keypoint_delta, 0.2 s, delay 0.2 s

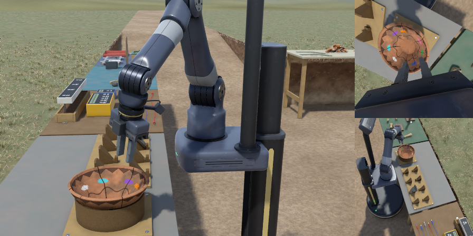R -144 405 1008, -17 97 16, 70 23 -68, 31. Base. Camera 623, 0 29 96, 100 0 0

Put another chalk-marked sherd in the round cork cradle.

R499498500501500501501500501 B500500500
